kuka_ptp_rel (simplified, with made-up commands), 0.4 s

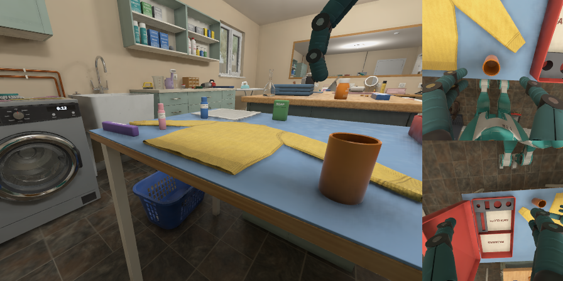R joints 21 141 43 94 -36 107 132, 359 -254 387, 0 0 -100, 0 100 0, 126, tips 0 -75 146, 12 74 147, -12 74 147. L joints 126 51 -71 108 -73 95 -4, 435 38 162, 0 0 -100, 1 -100 0, 92, tips 0 57 146, 12 -52 147, -12 -52 147. Torso joints 375. Base. Head 38 18. Camera 168 58 141, 75 59 -31, 62 -79 0

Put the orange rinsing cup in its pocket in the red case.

L: PTP_REL {A1 -2.74, A2 -0.22, A3 -1.44, A4 2.22, A5 -2.87, A6 -2.24, A7 1.41}
L: GRIP(80.6)
L: SET_thumb({thumb_x 0.0, thumb_y -1.7, thumb_z 0.1})
L: SET_index({index_x 0.0, index_y 2.6, index_z -0.1})
L: SET_middle({middle_x 0.0, middle_y 2.6, middle_z -0.1})
